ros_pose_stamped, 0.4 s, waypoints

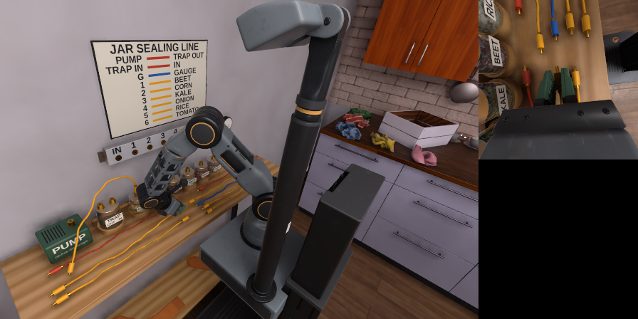R 389 117 55, 1 -67 -74, -100 0 -1, 13. Base. Camera -214 551 757, 51 -68 -53, -76 -65 10
pose: {position: {x: 0.3885, y: 0.1167, z: 0.0548}, orientation: {x: 0.658, y: -0.661, z: 0.259, w: 0.249}}
gripper: {position: 0.0132}
base: {forward: 0.0000, left: 0.0000, turn_left: 0.000}

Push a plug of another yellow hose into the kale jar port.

pose: {position: {x: 0.3841, y: 0.1289, z: 0.1139}, orientation: {x: 0.672, y: -0.726, z: 0.120, w: 0.086}}
gripper: {position: 0.0005}
base: {forward: 0.0001, left: 0.0000, turn_left: 0.000}
